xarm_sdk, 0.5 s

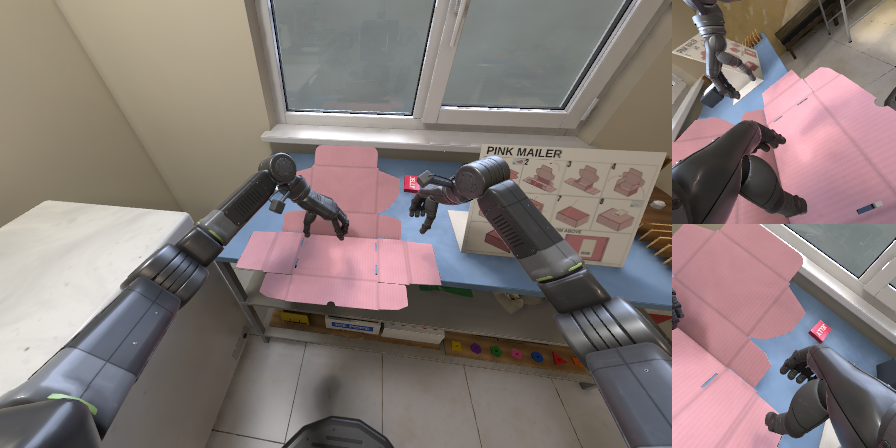R 630 -166 91, -10 16 -98, 98 17 -7, 57, tips 15 11 124, 21 83 126, 4 83 125, -12 84 122, -27 86 109. L 584 96 59, 0 1 -100, -5 100 1, 83, tips 15 1 125, 21 -97 127, 4 -98 125, -13 -99 122, -28 -100 105. Base. Head 6 38. Camera 130 8 542, 72 8 -69, 11 -99 -1
right.set_servo_cartesian([630.5, -165.9, 91.4, -175.8, -9.8, 99.3])
right.set_gripper_position(502)
right.move_thumb(15.0, 10.9, 124.4)
right.move_index(21.2, 82.6, 125.5)
right.move_middle(4.0, 82.6, 125.1)
right.move_ring(-12.4, 83.5, 121.9)
right.move_little(-27.3, 85.8, 109.2)
left.set_servo_cartesian([584.1, 95.9, 59.4, 179.3, 0.1, -177.1])
left.set_gripper_position(732)
left.move_thumb(15.3, 0.6, 125.0)
left.move_index(20.9, -96.5, 126.9)
left.move_middle(4.3, -97.6, 125.3)
left.move_ring(-12.7, -99.4, 121.8)
left.move_little(-27.9, -99.9, 104.6)
base.move(0.0, 0.0, 0.0)
head.move(6.1, 38.1)

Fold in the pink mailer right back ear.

right.set_servo_cartesian([645.4, -166.0, 69.2, -169.5, -15.4, 87.0])
right.set_gripper_position(506)
right.move_thumb(15.1, 10.7, 124.4)
right.move_index(20.8, 82.8, 125.5)
right.move_middle(4.0, 82.8, 125.2)
right.move_ring(-12.4, 83.3, 121.8)
left.set_servo_cartesian([583.3, 92.2, 7.8, 179.6, 0.1, -177.4])
left.set_gripper_position(774)
left.move_thumb(14.9, 3.8, 124.7)
left.move_index(20.7, -100.7, 125.2)
left.move_middle(4.3, -97.8, 125.1)
left.move_ring(-12.7, -99.6, 121.8)
left.move_little(-27.8, -99.9, 104.6)
base.move(0.2, 0.1, 0.0)
